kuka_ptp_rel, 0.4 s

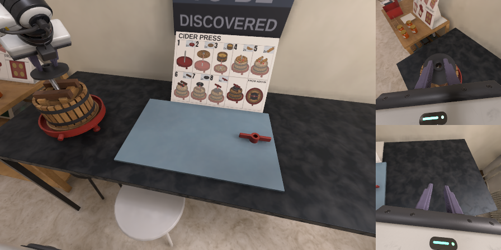R joints 97 98 -87 127 -117 70 51, 459 -473 199, 64 -21 -74, -30 -95 0, 34. L joints 99 68 -86 100 -133 100 83, 536 547 261, 36 65 -67, 87 -49 0, 32. Torso joints 264. Base. Head 12 46. Camera 149 17 494, 68 14 -72, 21 -98 0

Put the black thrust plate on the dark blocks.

L: PTP_REL {A1 -0.93, A2 1.57, A3 -0.04, A4 -0.97, A5 -0.57, A6 -2.40, A7 -1.25}
L: GRIP(21.6)
